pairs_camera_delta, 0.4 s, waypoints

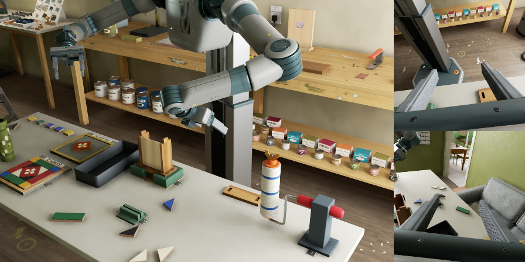R -480 -217 1629, 27 65 -71, -96 14 -23, 83. L 50 -15 1478, 46 30 83, 81 24 -54, 91. Base. Camera 880, -3 -90 -44

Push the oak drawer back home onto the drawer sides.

R: position x=+0 y=+0 z=+0 | L: position x=+71 y=+22 z=-24 rotation rx=+0.7 ry=+25.3 rz=+12.4 | base forward=+0 left=+0 turn_left=+0.0
